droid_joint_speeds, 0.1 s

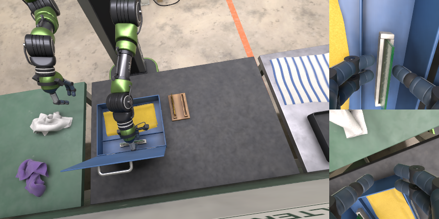R joints -15 -5 116 -25 -70 -144, 502 -158 167, 14 0 -99, -93 34 -13, 26, tips 0 -22 146, 12 21 146, -12 21 147. L joints -13 29 50 -19 -32 -155, 716 96 47, 16 0 -99, 99 -1 16, 23, tips 0 20 145, 12 -21 147, -12 -21 147. Torso joints 766. Base. Camera 888 264 835, -36 -2 -93, 15 99 -7

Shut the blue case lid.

[0.00, 0.00, 0.00, 0.00, 0.00, 0.00, 0.79, 0.000, 0.000, 0.000, 0.000, 0.000, 0.000, 0.000, 0.000, 0.000, 0.00, -0.05, 0.16, 0.06, -0.11, -0.07, 0.75, 0.000, 0.000, 0.000, 0.000, 0.000, 0.000, 0.000, 0.000, 0.000, 0.000, 0.000, 0.000, 0.00]
